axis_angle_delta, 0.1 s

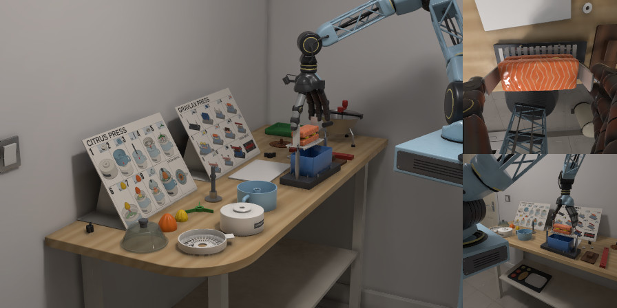R 664 22 217, -1 0 -100, 13 -99 0, 149, tips 0 -90 177, 30 80 179, 0 83 178, -30 95 176. Base. Camera -858 1964 813, 67 -68 -28, -71 -70 0

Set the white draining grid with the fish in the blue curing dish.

position: -2.6 -0.8 -0.5; rotation: -0.40 0.64 -0.65 0.8; gripper: 13.4; thumb: 0.0 2.5 0.8; index: 0.0 -2.2 0.4; middle: 0.0 -2.4 0.4; ring: 0.0 0.1 -0.1
base: 0.0 0.0 0.0
